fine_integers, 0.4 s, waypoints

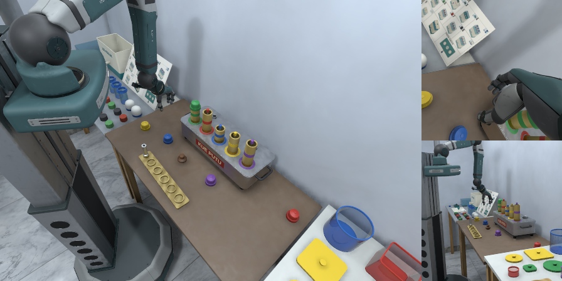R 319 348 189, 0 -1 -100, 62 79 0, 53, tips 15 12 124, 24 80 125, 6 81 125. Camera 330 -589 900, 17 68 -72, 98 -18 6
31882,34787,18931,10276,29649,-73,5340,1482,1222,12432,2389,8045,12524,629,8079,12530

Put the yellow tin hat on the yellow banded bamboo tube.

20143,39691,8136,5933,30804,3,5387,1488,1227,12433,2384,8089,12526,627,8061,12533
